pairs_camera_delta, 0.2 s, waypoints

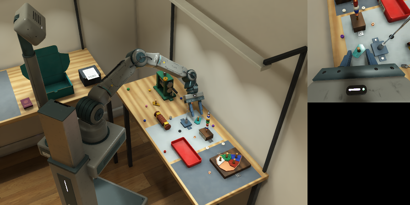R 253 65 2012, 21 98 1, -95 21 -22, 44. Base. Camera 1417, 0 -75 -66

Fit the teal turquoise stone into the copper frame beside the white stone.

position x=+5 y=+17 z=-4 rotation rx=+0.1 ry=+0.0 rz=-0.1 | base forward=+0 left=+0 turn_left=+0.0
